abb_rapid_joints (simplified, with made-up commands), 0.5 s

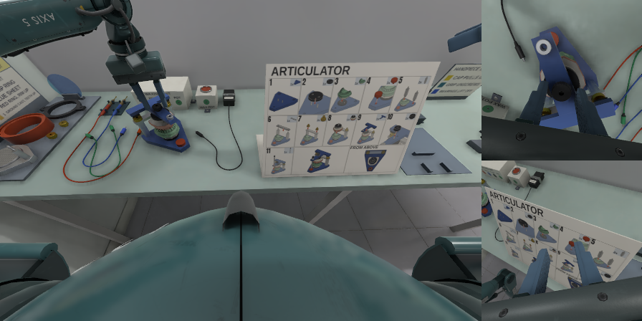R joints 118 86 -77 107 -65 83 -10, 417 -358 321, 55 44 -71, 63 -78 0, 34. L joints 109 44 -101 86 -77 93 -121, 514 244 142, 0 0 -100, -29 96 0, 37. Torso joints 323. Base. Head 0 52. Camera 104 0 403, 62 0 -79, 0 -100 0
T_ROB_R: MoveAbsJ [117.7,86.1,-77.3,106.7,-65.3,83.4,-9.9], v10, fine, tool0;
T_ROB_R: g_MoveTo 34.4;
T_ROB_L: MoveAbsJ [108.5,43.6,-100.8,86.1,-76.9,93.0,-121.4], v10, fine, tool0;
T_ROB_L: g_MoveTo 37.2;
Set_torso [322.7];
Set_base [0.0,0.0,0.0];
Set_head [0.1,52.0];

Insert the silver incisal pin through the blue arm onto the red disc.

T_ROB_R: MoveAbsJ [114.8,82.8,-77.3,94.3,-78.8,79.8,-4.7], v300, fine, tool0;
T_ROB_R: g_MoveTo 32.3;
T_ROB_L: MoveAbsJ [111.3,47.1,-98.9,88.9,-76.0,92.7,-111.1], v60, fine, tool0;
Set_base [0.0,0.2,0.0];
